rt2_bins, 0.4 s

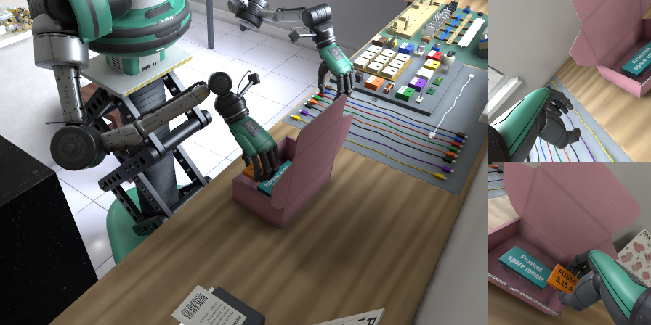R 464 -83 883, 0 -1 -100, 100 -3 0, 40, tips 15 19 124, 21 74 125, 4 74 125, -12 73 122, -28 70 109. L 462 281 903, 0 -1 -100, -97 25 0, 39, tips 15 -20 124, 21 -74 125, 4 -74 125, -13 -75 121, -28 -77 110. Base. Camera 846 -684 1535, -43 61 -67, 81 59 2

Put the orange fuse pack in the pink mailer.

0 141 182 96 128 128 128 188 128 128 128 128 128 128 128 128 128 128 128 128 128 128 128 128 128 128 128 128 128 150 128 128 128 128 128 128 128 128 128 128 128 128 128 128 128 128 128 128
